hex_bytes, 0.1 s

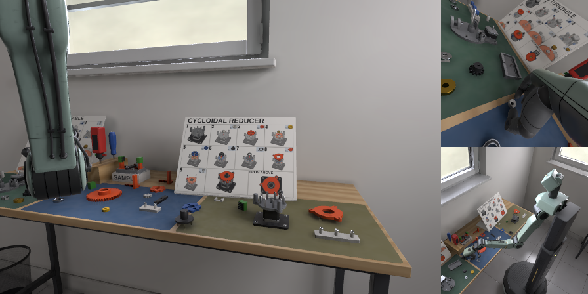R -563 315 903, 0 100 0, -36 0 93, 14, tips 22 33 129, 23 80 130, 8 52 90, -14 48 80. Base. Camera 1096, 0 17 99, 100 1 0

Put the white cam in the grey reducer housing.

813808802800800800DFD800800800800800800800800800800800800800800800
